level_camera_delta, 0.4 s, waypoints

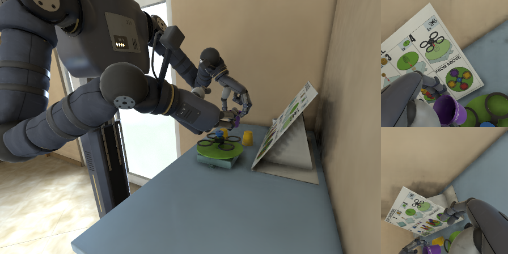R 65 78 425, 47 0 88, 68 64 -36, 64, tips 15 7 124, 24 86 125, 6 86 125, -10 40 66, -21 39 60. L 155 160 651, -3 100 -3, -90 -2 43, 41, tips 15 -19 125, 24 -75 125, 6 -76 125, -10 -43 56, -22 -42 51. Base. Camera 336, -1 30 95, 100 4 0

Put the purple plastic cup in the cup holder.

R500500500500500500501t500500500i500500500m500500500r500500500l500500500 L500537503503501497485t501492499i499504499m500504499r500500500l500500500 B500500500
